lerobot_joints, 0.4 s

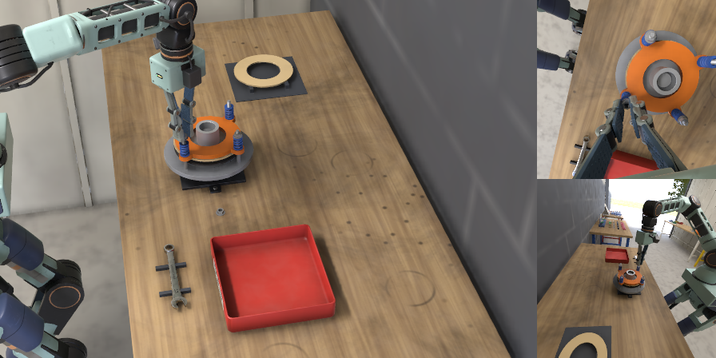R joints 66 51 90 106 -52 80 -89, 471 -57 152, 0 1 -100, 82 57 0, 13. Torso joints 330. Base. Camera 363 -1563 1231, 14 76 -63, 98 -19 -1
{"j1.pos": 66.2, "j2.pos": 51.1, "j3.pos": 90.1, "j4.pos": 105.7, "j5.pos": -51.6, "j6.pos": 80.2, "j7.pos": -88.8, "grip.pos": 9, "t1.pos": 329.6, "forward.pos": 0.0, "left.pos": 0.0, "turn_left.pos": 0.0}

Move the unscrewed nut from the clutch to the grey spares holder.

{"j1.pos": 65.6, "j2.pos": 48.8, "j3.pos": 88.9, "j4.pos": 101.6, "j5.pos": -49.0, "j6.pos": 81.3, "j7.pos": -83.9, "grip.pos": 2, "t1.pos": 329.6, "forward.pos": 0.2, "left.pos": -0.1, "turn_left.pos": 0.0}
